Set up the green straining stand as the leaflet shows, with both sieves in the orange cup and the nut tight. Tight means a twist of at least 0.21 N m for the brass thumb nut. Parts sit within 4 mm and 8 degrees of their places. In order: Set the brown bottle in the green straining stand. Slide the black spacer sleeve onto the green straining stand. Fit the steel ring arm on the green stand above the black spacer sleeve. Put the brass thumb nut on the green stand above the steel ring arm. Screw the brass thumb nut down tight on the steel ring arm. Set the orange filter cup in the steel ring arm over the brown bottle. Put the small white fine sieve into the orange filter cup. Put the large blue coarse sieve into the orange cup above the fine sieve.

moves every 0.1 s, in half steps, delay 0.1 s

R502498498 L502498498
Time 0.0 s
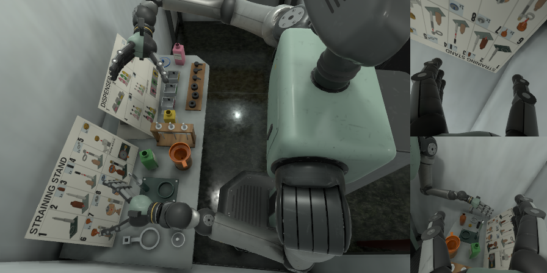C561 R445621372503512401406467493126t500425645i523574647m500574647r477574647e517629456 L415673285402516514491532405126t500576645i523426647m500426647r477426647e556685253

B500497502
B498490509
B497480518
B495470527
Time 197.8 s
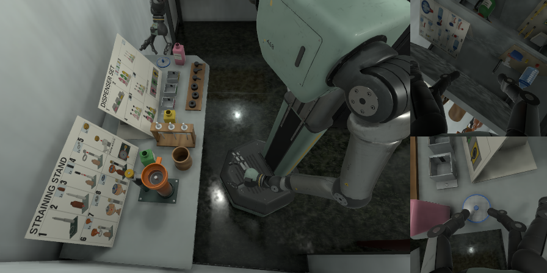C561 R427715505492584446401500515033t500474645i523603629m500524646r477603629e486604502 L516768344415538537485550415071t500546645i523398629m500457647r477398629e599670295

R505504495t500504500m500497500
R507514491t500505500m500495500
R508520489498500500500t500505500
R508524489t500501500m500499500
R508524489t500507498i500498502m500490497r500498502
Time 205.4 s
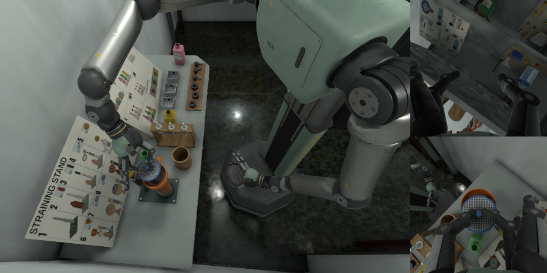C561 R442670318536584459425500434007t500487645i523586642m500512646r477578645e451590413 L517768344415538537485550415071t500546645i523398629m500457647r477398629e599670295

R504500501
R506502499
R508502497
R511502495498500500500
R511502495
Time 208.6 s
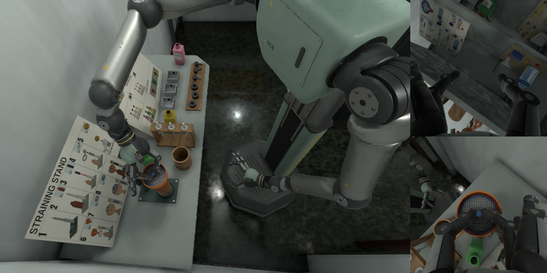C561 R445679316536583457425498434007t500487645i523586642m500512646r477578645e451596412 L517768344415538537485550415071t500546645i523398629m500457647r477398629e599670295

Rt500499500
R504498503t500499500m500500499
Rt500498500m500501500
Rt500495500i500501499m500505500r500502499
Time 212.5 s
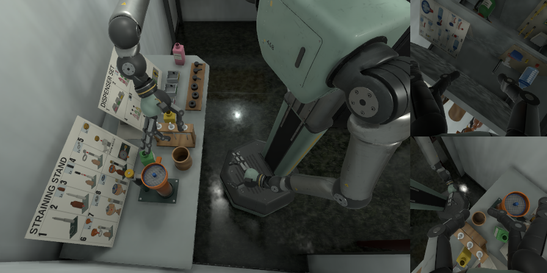C561 R465654341536583457425498434033t500474645i523602629m500525647r477603629e450587446 L517768344415538537485550415071t500546645i523398629m500457647r477398629e599670295

done
